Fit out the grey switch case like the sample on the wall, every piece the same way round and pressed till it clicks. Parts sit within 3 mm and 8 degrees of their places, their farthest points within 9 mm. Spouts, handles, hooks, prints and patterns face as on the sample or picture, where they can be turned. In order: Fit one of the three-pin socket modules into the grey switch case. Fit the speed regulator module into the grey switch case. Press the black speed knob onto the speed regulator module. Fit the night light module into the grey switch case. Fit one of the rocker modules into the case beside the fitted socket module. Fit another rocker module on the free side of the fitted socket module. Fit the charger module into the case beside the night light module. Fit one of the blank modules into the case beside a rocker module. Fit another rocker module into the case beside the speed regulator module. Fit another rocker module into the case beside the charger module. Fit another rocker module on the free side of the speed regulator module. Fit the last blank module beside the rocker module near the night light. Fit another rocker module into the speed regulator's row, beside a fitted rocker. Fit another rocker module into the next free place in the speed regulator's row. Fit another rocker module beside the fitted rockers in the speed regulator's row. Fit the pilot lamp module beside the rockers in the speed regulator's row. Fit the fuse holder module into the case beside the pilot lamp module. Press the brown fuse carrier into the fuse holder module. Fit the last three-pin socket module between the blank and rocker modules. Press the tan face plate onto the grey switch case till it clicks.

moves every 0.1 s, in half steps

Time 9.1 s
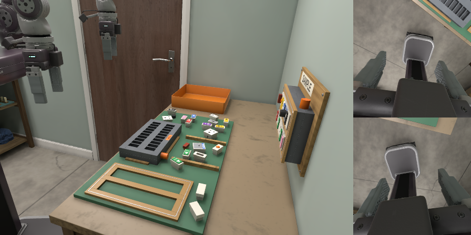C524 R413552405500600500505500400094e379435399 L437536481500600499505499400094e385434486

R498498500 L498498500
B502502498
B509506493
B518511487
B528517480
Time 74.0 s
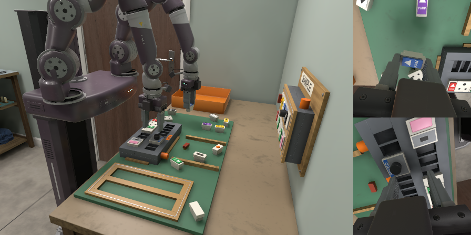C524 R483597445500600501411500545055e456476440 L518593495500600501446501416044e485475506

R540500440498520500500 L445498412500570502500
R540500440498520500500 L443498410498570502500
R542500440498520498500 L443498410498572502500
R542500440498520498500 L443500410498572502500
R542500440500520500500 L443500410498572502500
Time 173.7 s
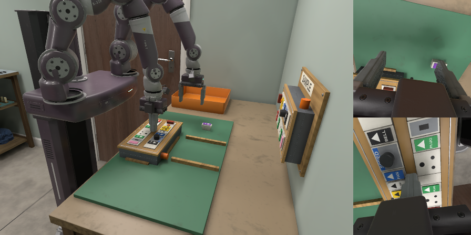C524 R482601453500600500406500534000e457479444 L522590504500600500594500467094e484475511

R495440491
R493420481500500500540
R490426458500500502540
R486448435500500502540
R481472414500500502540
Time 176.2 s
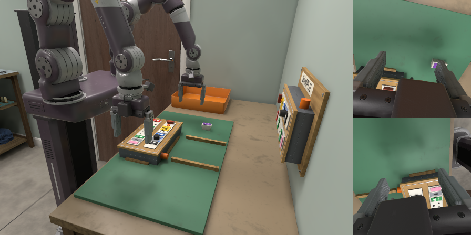C524 R471583402500600500406500534094e439466416 L521590504500600500594500467094e484475511

done
